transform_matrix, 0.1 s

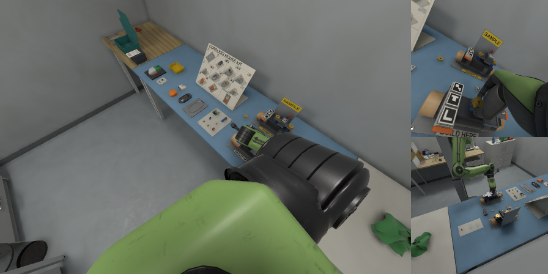R 249 -428 133, 0 -2 -100, -8 -100 2, 11, tips 13 29 125, 16 65 126, 7 45 70, -10 42 62. Base. Camera 105 -36 809, 40 -26 -88, -54 -84 0
matrix: 0.997 -0.077 -0.004 0.249 -0.077 -0.997 -0.024 -0.428 -0.003 0.024 -1.000 0.133; gripper: 0.011; thumb: 0.013 0.029 0.125; index: 0.016 0.065 0.126; middle: 0.007 0.045 0.070; ring: -0.010 0.042 0.062
base: 0.000 0.000 0.000

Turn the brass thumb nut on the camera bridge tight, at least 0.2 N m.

matrix: 0.997 -0.078 -0.004 0.250 -0.078 -0.997 -0.023 -0.428 -0.003 0.023 -1.000 0.134; gripper: 0.015; thumb: 0.014 0.026 0.124; index: 0.015 0.070 0.126; middle: 0.007 0.045 0.069
